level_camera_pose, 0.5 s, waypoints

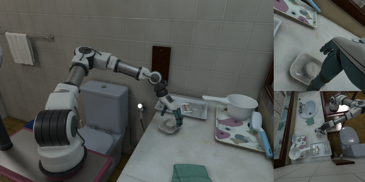R 186 573 798, 0 100 -1, 72 0 -70, 96, tips 15 -12 123, 21 106 124, 4 106 125, -13 106 122. Camera 1439, 0 45 89, 100 0 0
R547643450500600499572500430096t500500500i500500500m500500500r500500500

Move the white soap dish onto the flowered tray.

R547651449500600499573500431096t500501500m500501500
